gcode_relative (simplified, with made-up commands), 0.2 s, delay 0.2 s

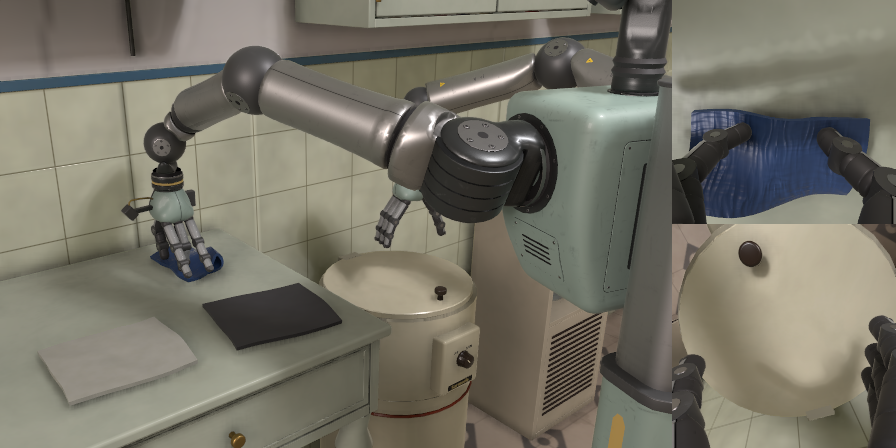R 624 20 851, 0 0 -100, 0 100 0, 126, tips 0 -75 145, 23 74 147, 0 74 147, -23 74 147. L 621 555 873, 1 2 -100, 94 33 2, 53, tips 0 36 145, 23 -101 130, 0 -34 146, -23 -101 130. Camera -634 701 1393, 87 -34 -34, -37 -93 0

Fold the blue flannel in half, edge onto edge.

T1 G91 G1 X0.3 Y0.5 Z0.1
T2 G91 G1 X0.3 Y0.1 Z-0.3 A0.0 B0.0 C0.0 S53.2
T2 M100 (middle) 0.0 -0.9 0.6
